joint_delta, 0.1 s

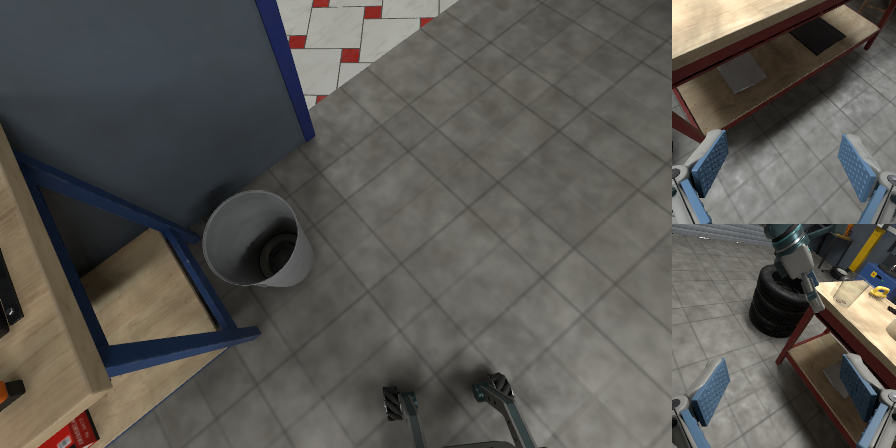R joints 42 41 -23 122 93 -63 133, 465 -77 622, 24 91 -35, 91 -9 40, 96. L joints 71 47 -63 116 37 -74 -124, 608 173 556, 78 -11 -62, -15 -99 0, 96. Torso joints 301. Base. Camera -554 -233 842, -31 -6 -95, 14 99 -10

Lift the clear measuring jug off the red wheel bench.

R499502501504499501503500 L500501500504499498502500 B556511547
